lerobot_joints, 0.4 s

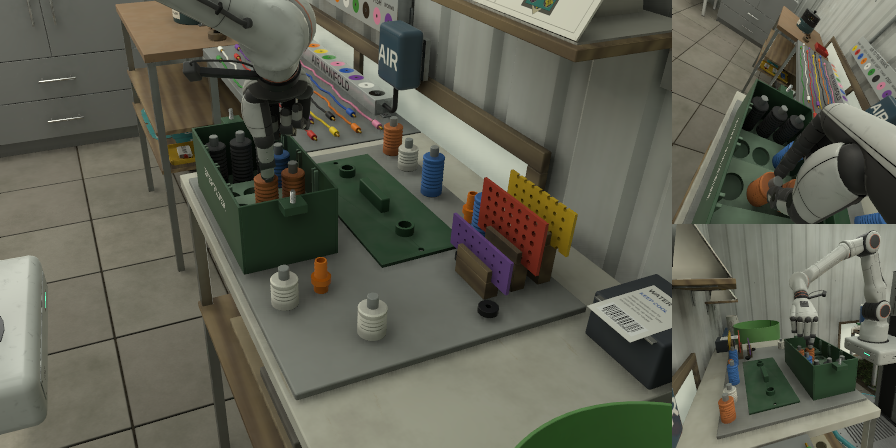R joints -5 12 109 28 65 -115, 551 185 133, 1 2 -100, 21 98 2, 4, tips 21 46 176, 23 80 178, 9 64 90, -14 61 79, -32 60 72. Torso joints 458. Base. Camera 321 -763 612, 30 80 -52, 94 -35 0
{"j1.pos": -5.3, "j2.pos": 11.5, "j3.pos": 109.1, "j4.pos": 27.6, "j5.pos": 65.2, "j6.pos": -115.4, "grip.pos": 3, "thumb_x.pos": 20.8, "thumb_y.pos": 46.4, "thumb_z.pos": 176.4, "index_x.pos": 23.0, "index_y.pos": 79.8, "index_z.pos": 178.4, "middle_x.pos": 8.9, "middle_y.pos": 63.6, "middle_z.pos": 89.6, "ring_x.pos": -14.2, "ring_y.pos": 61.4, "ring_z.pos": 79.4, "little_x.pos": -31.6, "little_y.pos": 59.7, "little_z.pos": 72.0, "t1.pos": 458.1, "forward.pos": 0.0, "left.pos": 0.0, "turn_left.pos": 0.0}

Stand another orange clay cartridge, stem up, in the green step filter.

{"j1.pos": -5.2, "j2.pos": 10.9, "j3.pos": 108.5, "j4.pos": 26.6, "j5.pos": 66.3, "j6.pos": -114.8, "grip.pos": 8, "thumb_x.pos": 21.0, "thumb_y.pos": 40.4, "thumb_z.pos": 176.4, "index_x.pos": 21.6, "index_y.pos": 87.9, "index_z.pos": 178.3, "middle_x.pos": 8.8, "middle_y.pos": 62.6, "middle_z.pos": 91.4, "ring_x.pos": -14.3, "ring_y.pos": 60.0, "ring_z.pos": 81.3, "little_x.pos": -30.8, "little_y.pos": 58.7, "little_z.pos": 73.9, "t1.pos": 458.1, "forward.pos": -0.1, "left.pos": 0.0, "turn_left.pos": 0.0}
